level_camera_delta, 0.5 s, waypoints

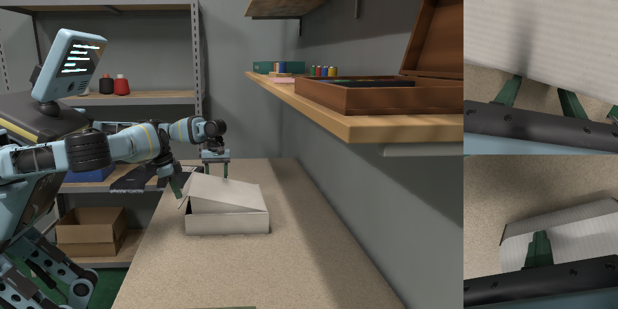R -193 451 1096, 32 95 1, -1 0 100, 0. L -67 462 1277, 1 100 -9, -100 0 -3, 60. Base. Camera 561, 0 27 96, 100 1 0

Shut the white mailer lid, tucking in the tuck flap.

R500500500500500498501 L500512502500500500500
